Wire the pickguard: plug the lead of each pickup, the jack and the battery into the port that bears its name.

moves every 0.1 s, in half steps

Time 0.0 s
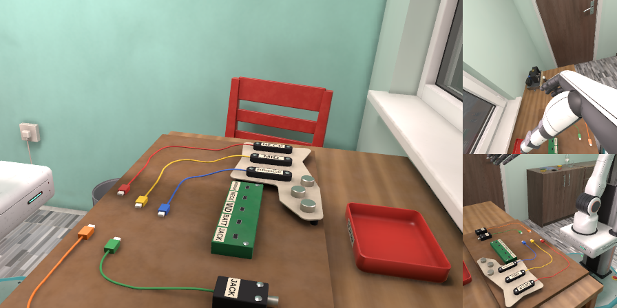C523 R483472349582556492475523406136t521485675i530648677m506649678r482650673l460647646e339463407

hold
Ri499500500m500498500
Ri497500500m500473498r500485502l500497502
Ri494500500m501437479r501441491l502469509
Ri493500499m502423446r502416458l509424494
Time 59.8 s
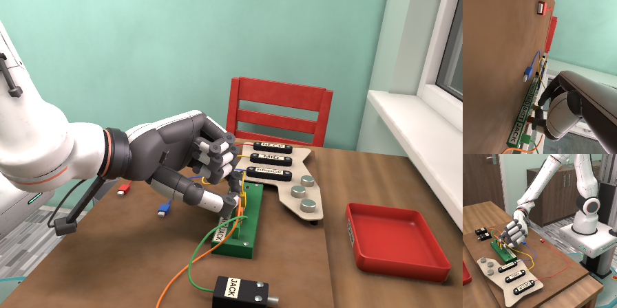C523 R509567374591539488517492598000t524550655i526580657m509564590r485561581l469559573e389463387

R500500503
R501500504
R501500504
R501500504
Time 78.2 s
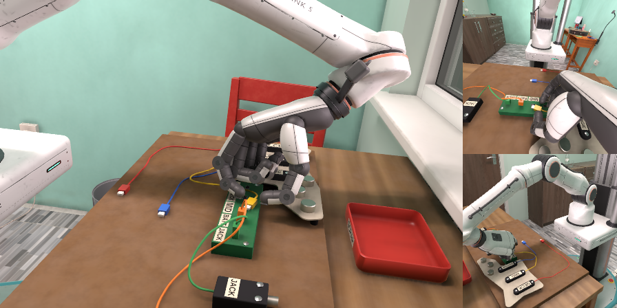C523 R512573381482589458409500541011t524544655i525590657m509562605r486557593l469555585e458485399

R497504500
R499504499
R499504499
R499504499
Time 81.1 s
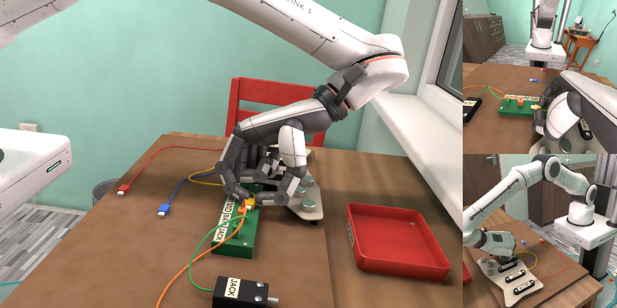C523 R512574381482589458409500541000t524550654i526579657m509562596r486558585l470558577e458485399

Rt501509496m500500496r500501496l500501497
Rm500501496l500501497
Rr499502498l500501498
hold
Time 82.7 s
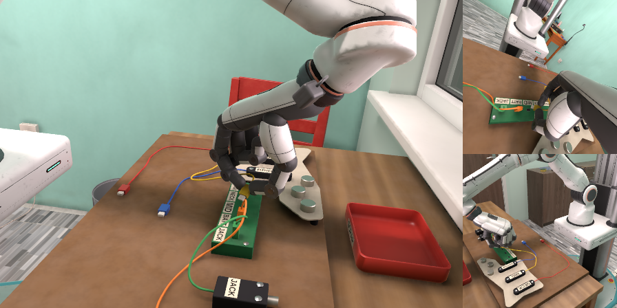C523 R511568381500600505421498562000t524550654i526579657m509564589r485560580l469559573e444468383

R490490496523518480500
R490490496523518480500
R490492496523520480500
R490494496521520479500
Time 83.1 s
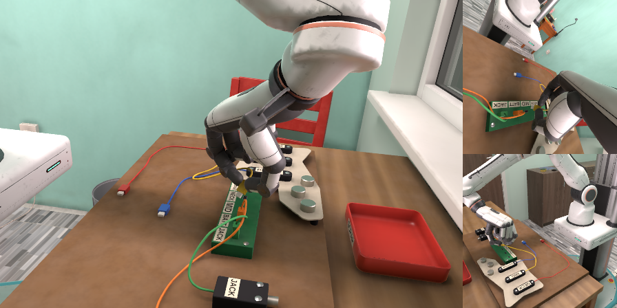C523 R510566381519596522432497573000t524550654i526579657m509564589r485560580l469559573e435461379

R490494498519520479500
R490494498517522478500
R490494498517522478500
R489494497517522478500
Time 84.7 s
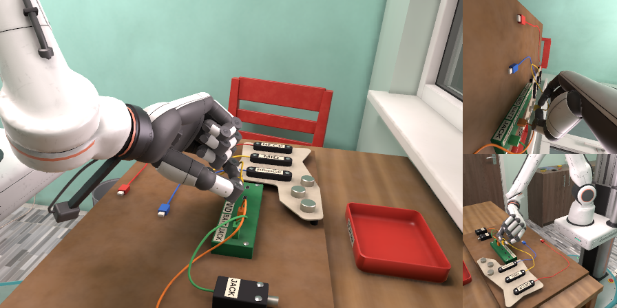C523 R509563377587549505499492600000t524550654i526579657m509564589r485560580l469559573e407446378

R500508500502530484500
R501508499500522486500
R503508497500516492500
R501506499
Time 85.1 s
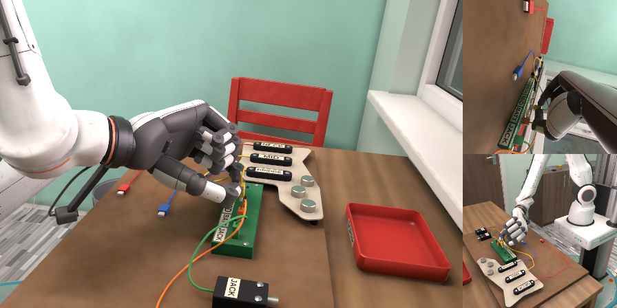C523 R509565375591541489516491598000t524550654i526579657m509564589r485560580l469559573e407446379

hold
R499500501499500499500
hold
hold
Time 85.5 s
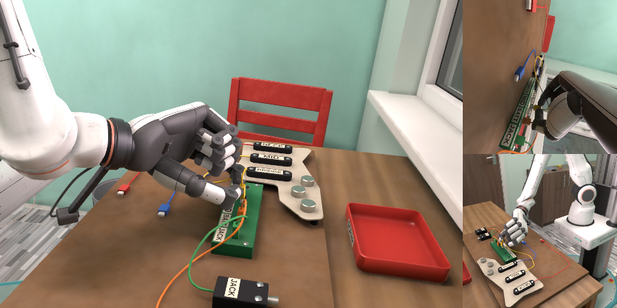C523 R509565376591540488517491598000t524550654i526579657m509564589r485560580l469559573e408446379

R500502494508500503500
R502506490514500503500
R500510492510498502500
R499510496
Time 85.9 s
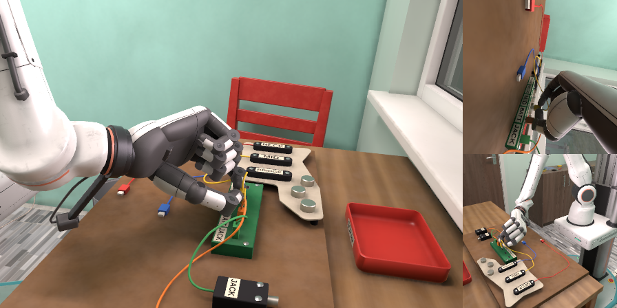C523 R510566374590542491517485597000t524550654i526579657m509564589r485560580l469559573e410448376

R499506499500500500500
R500504500
hold
R500502503
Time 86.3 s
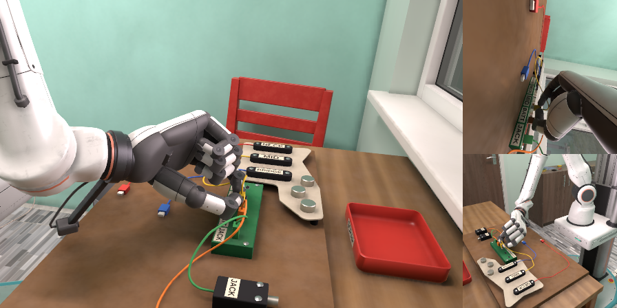C523 R510568374590543491517485597000t524550654i526580657m509564589r485560580l469559573e411448375

R501500504
R501500504
hold
R501500501t501508497i501491496r500501499l500500499
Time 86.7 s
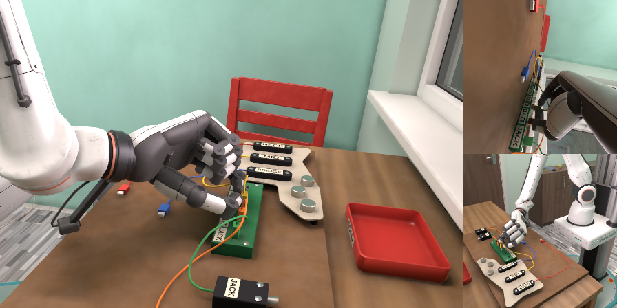C523 R510568375590543491517485597000t524550654i526579657m509564589r485560580l469559573e411448375

R503500503t501505498i501494497
hold
R500500500t501506498l501500500
R500500497t501507497i501493496
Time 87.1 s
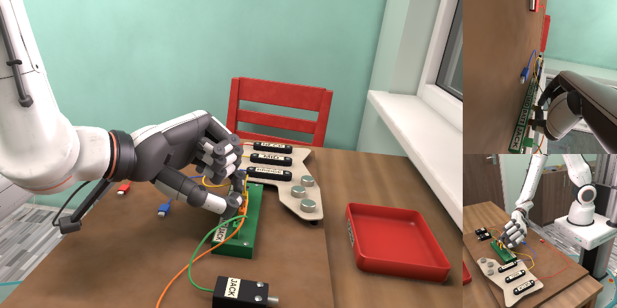C523 R510568375590543491517485597000t524550654i526579657m509564589r485561579l468560572e411448375

R499500496t501508497i501492496
Rt502509496i502491495
R500500497t502510496i502490495
hold
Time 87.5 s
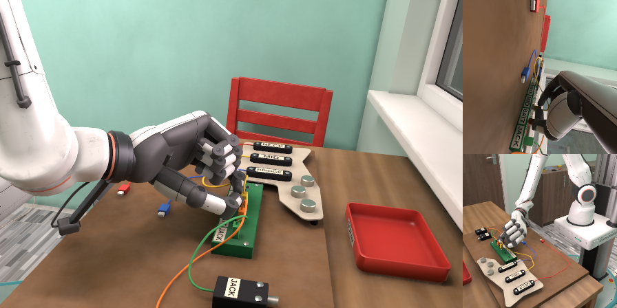C523 R510568375590543491517485597000t524550654i526579657m509564589r486561579l469560572e411448375

hold
R499498499
R497498500
Rt502508496
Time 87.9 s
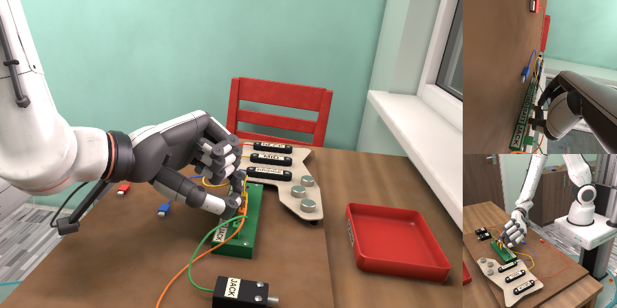C523 R509568375590543491517485597000t524550655i526579658m509564589r486561579l469560572e411448375

R496500501t501506498i501493497
R494500500t501505498i501494497
Rl501500501
R499502501m500500501r500500501
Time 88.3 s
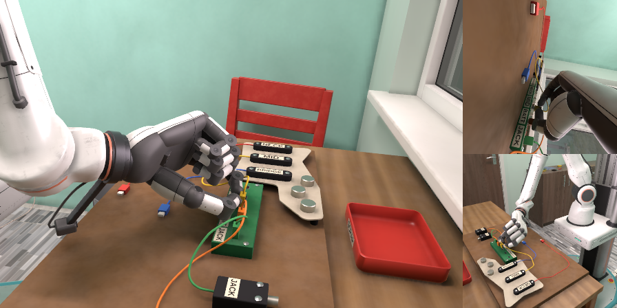C523 R509568375590543491517485597000t524550655i526579658m509564589r486561579l469560572e411448375

hold
hold
R500502500
hold
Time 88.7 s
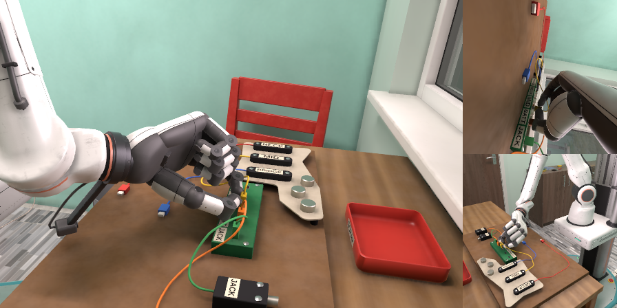C523 R509569375590543491517485597000t523550655i526579658m509564590r486561580l469560573e411448375

hold
hold
R499496501t502508497i501492496
R500496500t502509496
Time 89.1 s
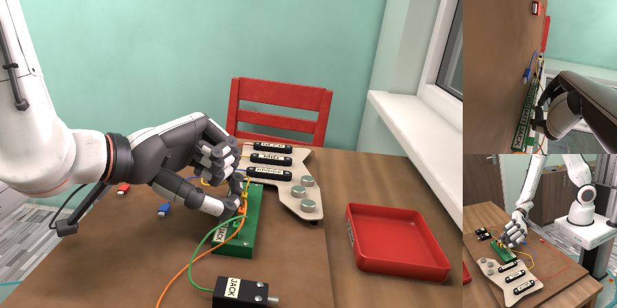C523 R509569375590543491517485597000t524550655i526579658m509564590r486561580l469560573e411448375

Ri502491495m500500499r500500499
R503498500
hold
R503500500
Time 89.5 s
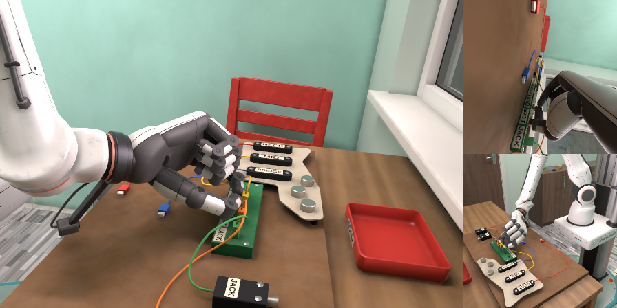C523 R509568375590543491517485597000t524550655i527579657m509564589r486561580l469560573e411448375

hold
R500502500t501510496i501491495
Rt501512495i501489494
Rt502513494i502487493
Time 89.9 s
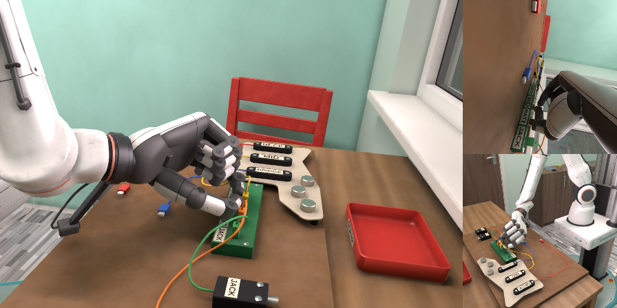C523 R510569375590543491517485597000t524550655i526579657m509564589r486561580l469560573e412449375

Rt503515493i503486492
R501500499t503517492i503484491
Rt502518491i502483489l500500499
hold
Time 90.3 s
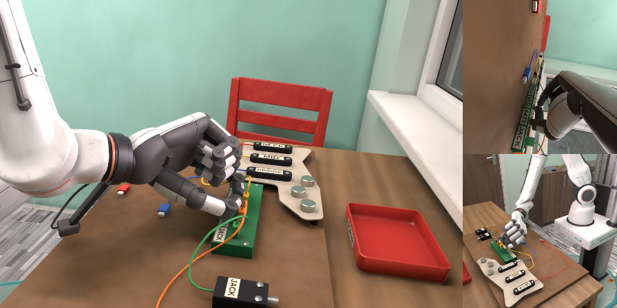C523 R510569375590543491517485597000t523550655i527579658m509564589r486561580l469560573e412449375

Rt503518491
R500500500i497483490
hold
hold
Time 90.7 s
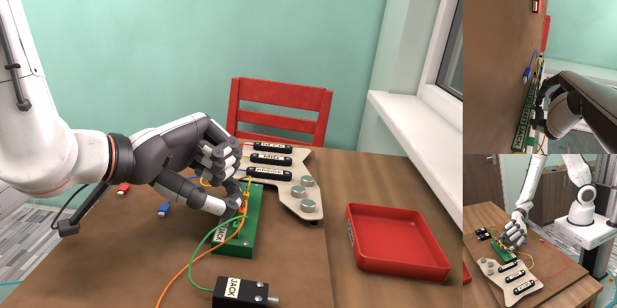C523 R510569375590543491517485597000t523552655i533578658m509564589r486561580l468560572e412449375

hold
hold
hold
R497500500t503510496i495485489r500501499
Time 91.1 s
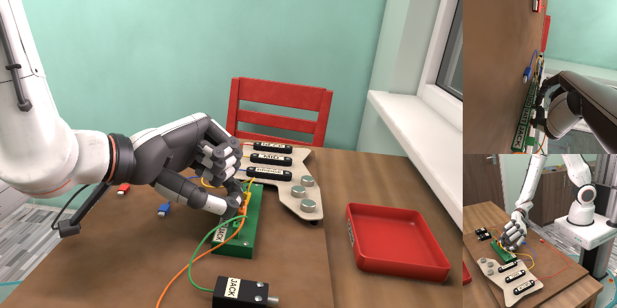C523 R510569375590543491517485597000t523556651i534579661m509564589r486561580l468560572e412449374

R496502501t501502501i494488491m500501499
R496500501t501497505i497490492
R494500500t501497506
hold
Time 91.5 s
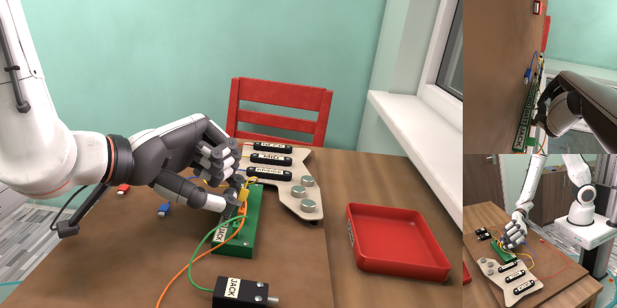C523 R509569375590543491517485597000t524563646i526579660m509565588r486562579l468560572e412449374

R497502500
hold
R497502500
hold
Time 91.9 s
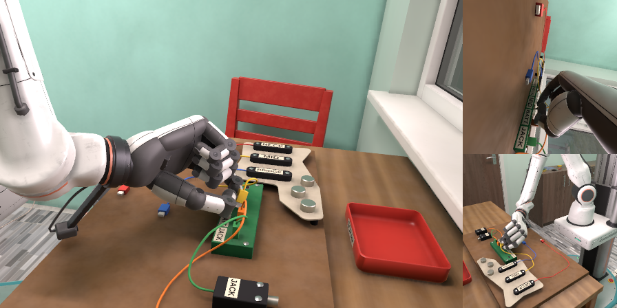C523 R509570375590543491517485597000t524564646i527579661m509565588r486562579l468560572e412449374

hold
hold
Rt501496505i501491493m500499502r499499501l501499501
R500498500t500489507i500499494m500498507r500496504l501498505
Rt500483508i499508496m499498510r500496511l502497510
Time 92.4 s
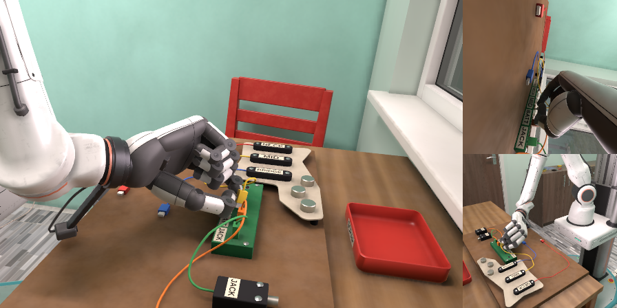C523 R509570375590543491517485597000t524559649i526579658m509563593r486559582l469558575e412449374

Rt500481508i498510496m499497512r500498508l501498507
Rm500497507r500499505l500499503
Rt500495501i499504500m500499505r500500503l500500502
Ri500501500m500501503r500500503l500500502
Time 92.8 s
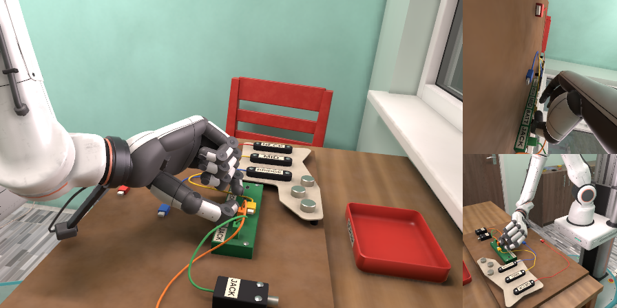C523 R509570375590543491517485597009t524544655i525589657m509560603r486557590l469556581e412449374

Rr500500503
Rm500501502r500500503l501500502
hold
R499498501l501500502
Rl500499501
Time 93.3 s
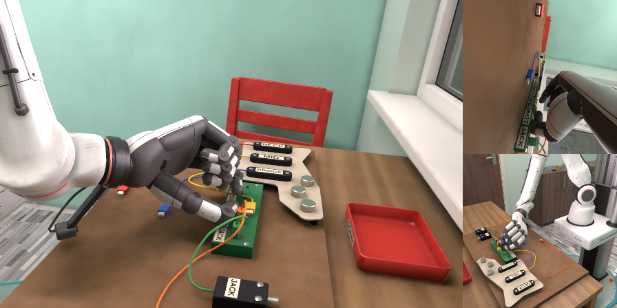C523 R509570375590543491517485597010t524544655i525590657m509561605r486557593l470556584e412449374

R497498503
hold
R494496503
R493496504
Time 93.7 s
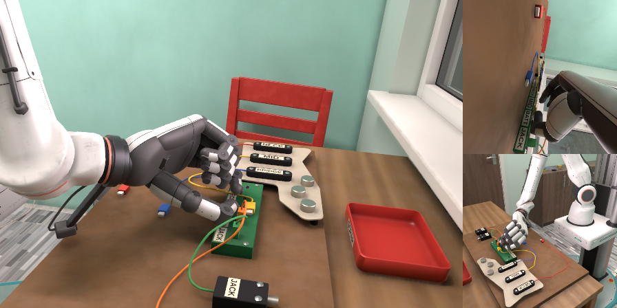C523 R508570375590543491517485597010t524544655i525590657m509561605r486557594l469555584e412449374

R490494504
R487490504
R483486505
R479480504
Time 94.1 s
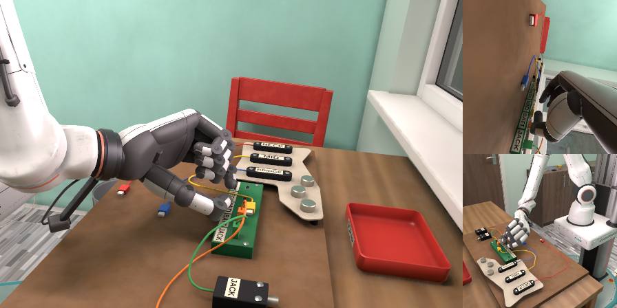C523 R506568376590543491517485597010t524544655i525590657m509561605r486557594l469555584e409447376

R477474503
R477472503
R483478503
R491490503
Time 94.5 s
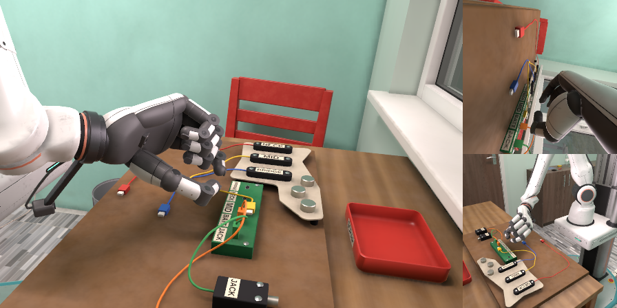C523 R501563377590543491517485597010t524544655i525590657m509561605r486557594l469555584e402444380

hold
hold
hold
R501494501497486506500
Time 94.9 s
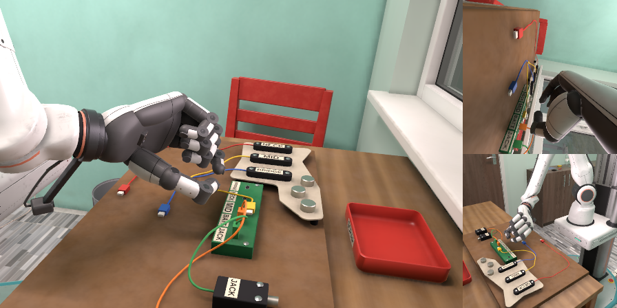C523 R501562377590543491517485597010t524544655i525590657m509561605r486557594l469555584e402444380

R504492501494472511500
R507494502494466514500
R507494502493466515500
R507494502491468517500
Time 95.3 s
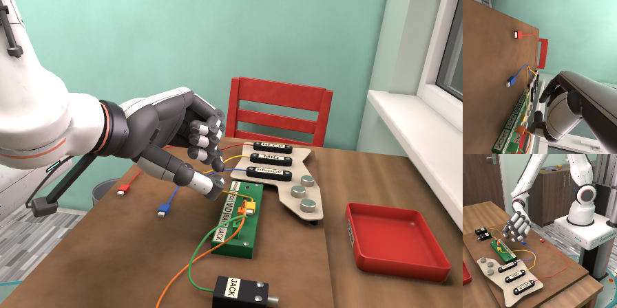C523 R502561379585551510495491599010t524544655i525590657m509561605r486557594l469555584e404444379

R507494502491470517500
R510496502490470518500
R510496502490470518500
R510496504490470518500
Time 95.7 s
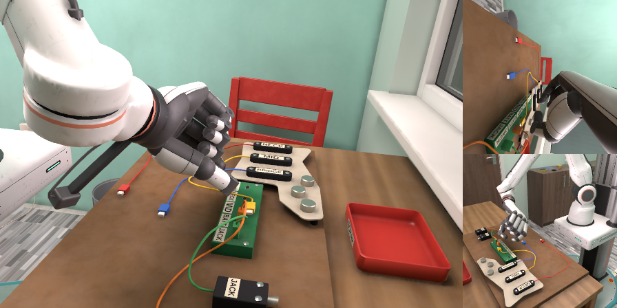C523 R504561380574563524472496596010t524544655i525590657m509561605r486557594l469555584e408446378

R510496504488470520500
R511496503487472518500
R511498503486472520500
R510498504486472520500
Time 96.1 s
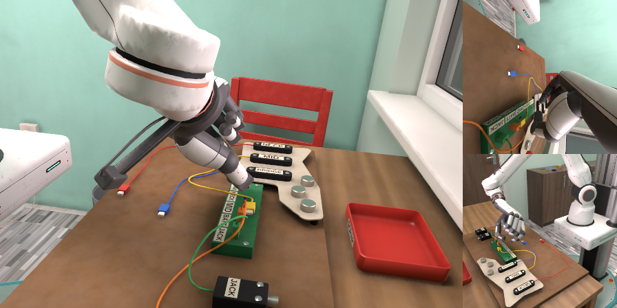C523 R505561381557576532452499588010t524544655i525590657m509561605r486557594l469555584e416449377

R511498503484474518500
R511498503481474518500
R510498504481474518500
R510500504481476518500
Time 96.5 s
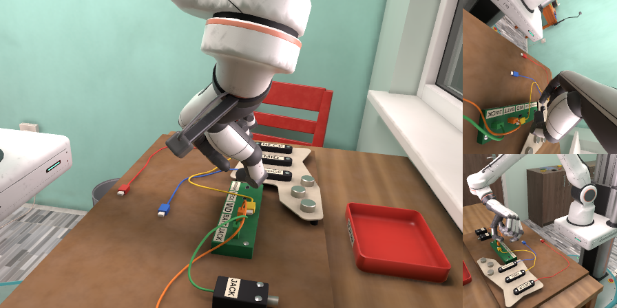C523 R507562382538587531435501576010t524544655i525590657m509561605r486557594l469555584e424454379

R510500504481476518500
R510500504479476518500
R511502503477478517500
R510502504477478517500
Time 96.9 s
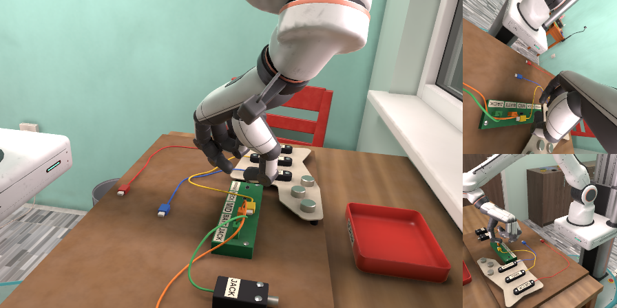C523 R508563383520595522422502563010t524544655i525590657m509561605r486557594l469555584e433459382

R510502504476478515500
R510502504476478515500
R508504503476478515500
R508506503474478514500
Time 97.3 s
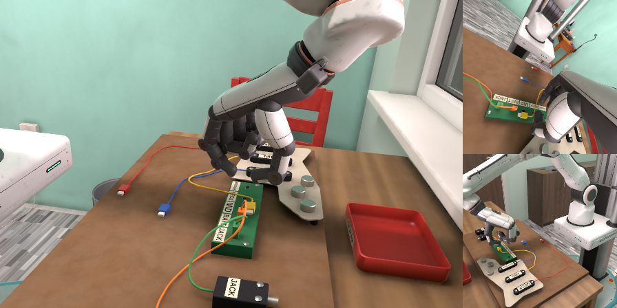C523 R510564383506600507412502548010t524544655i525590657m509561605r486557594l469555584e441465387

R507506504473478512500
R507504504472480511500
R507506504472480511500
R506508503472480511500
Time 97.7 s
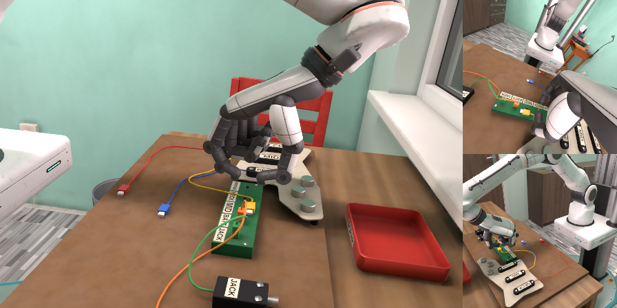C523 R511566383496599486405501532010t524544655i525590657m509561605r486557594l469555584e448471394

R503508503470482510500
R503508503469482508500
R503508503470480507500
R501510501476484504500
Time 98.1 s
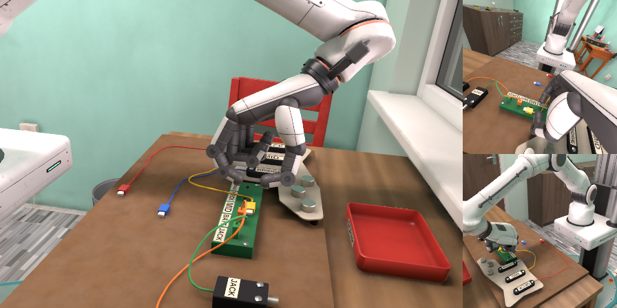C523 R512568382493593463402500518010t524544655i525590657m509561605r486557594l469555584e452476402

R500512500483490503500
hold
R499500499497498500500
hold
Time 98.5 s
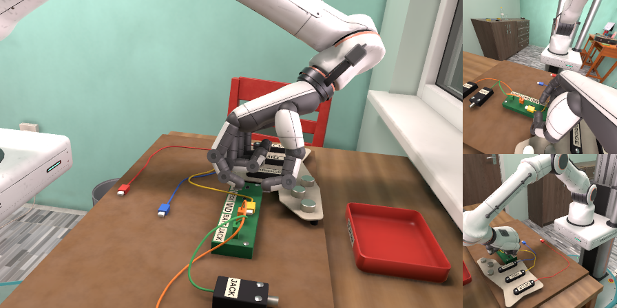C523 R512569382494589455401500514010t524544655i525590657m509561605r486557594l469555584e453478404

R497500500
hold
R496502496
R497506491
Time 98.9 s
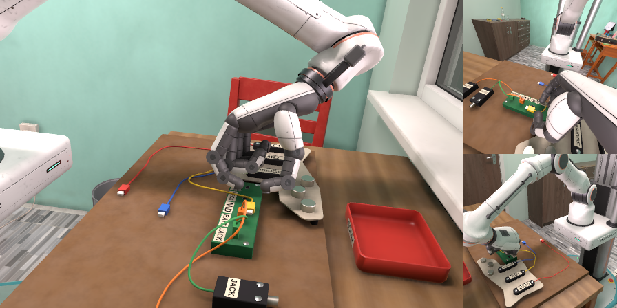C523 R512570382494589455401500514010t524544655i525590657m509561605r486557594l469555584e453477404

R497506491
R497506491
R496506490
R496506490
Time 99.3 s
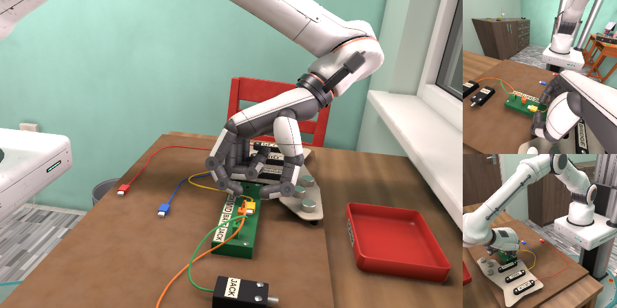C523 R512572380494589455401500513010t524544655i525590657m509561605r486557594l469555584e453478404

R497506491
R497506491
R496506490
R496506490
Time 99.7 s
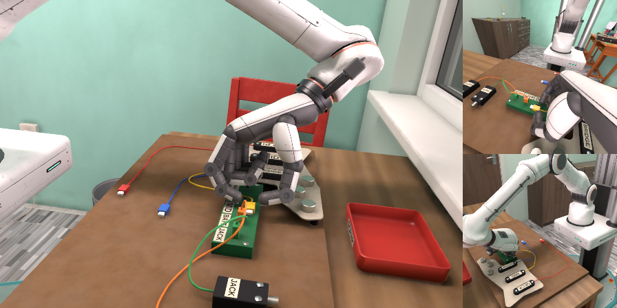C523 R511574378494589455401500513010t524544655i525590657m509561605r486557594l469555584e453478403

R497504494
R499504499
R499504501
R497504500
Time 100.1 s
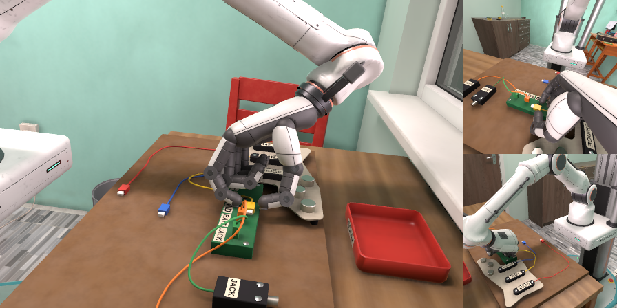C523 R511575378494589455401500514010t525544654i525590656m509561605r486557594l469555584e453479403

R499498499
R499498499
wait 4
R497498500
hold
R497496500
hold
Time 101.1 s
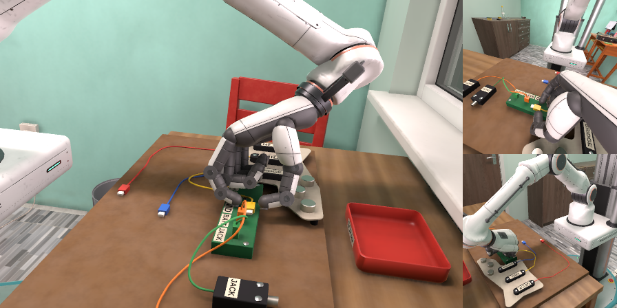C523 R511575378494589455401500514011t524543655i525590657m509561605r486557594l469555584e453478403

hold
hold
Rt500503500i500497500
Rt500505500i500495500
hold
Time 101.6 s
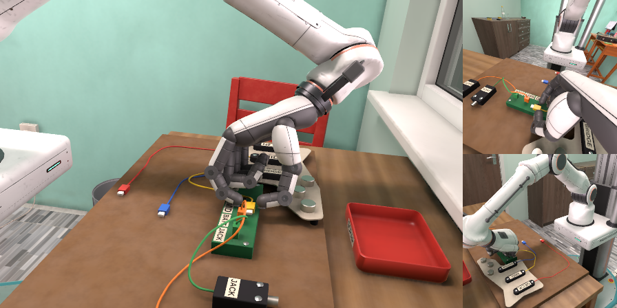C523 R511574378494589455401500514006t524547655i525587657m509561605r486557594l469555584e453478403

Rt500503500i501495500
Rt500502500i501495500
Rt500502500i501495500
Rt500503500i500495500
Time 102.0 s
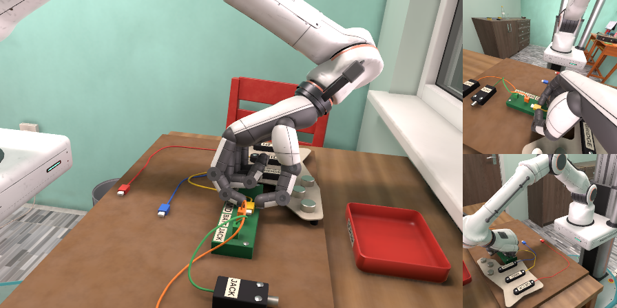C523 R511574378494589455401500514001t524549655i526582657m509561605r486557594l469555584e453478403

Rt500500499i500499500
Rt500502498i500497498m500501500r500500499l501500499
Rt501505497i501495496m500500496r500500496l501501497
Rt501507497i501493496m500500495l501501496
